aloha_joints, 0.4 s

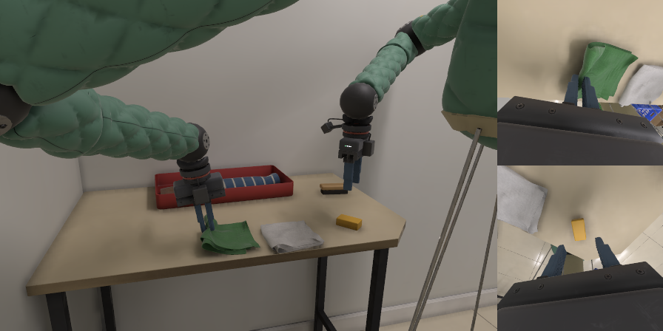R joints 78 35 -119 134 57 -73 90, 426 -63 124, 0 0 -100, 29 -96 1, 56. L joints 50 59 -82 113 68 -69 26, 589 281 47, -7 -14 -99, -46 -87 15, 9. Torso joints 864. Base. Camera -55 697 417, 73 -62 -28, -65 -76 0
[0.869, 1.031, -1.438, 1.971, 1.181, -1.205, 0.462, 0.08, 1.367, 0.607, -2.069, 2.334, 0.993, -1.276, 1.565, 0.51, 0.864, 0.000, 0.000, 0.000]

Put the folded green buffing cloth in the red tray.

[0.871, 1.031, -1.436, 1.970, 1.184, -1.208, 0.459, 0.05, 1.367, 0.607, -2.069, 2.334, 0.993, -1.276, 1.565, 0.51, 0.864, 0.000, 0.000, 0.000]
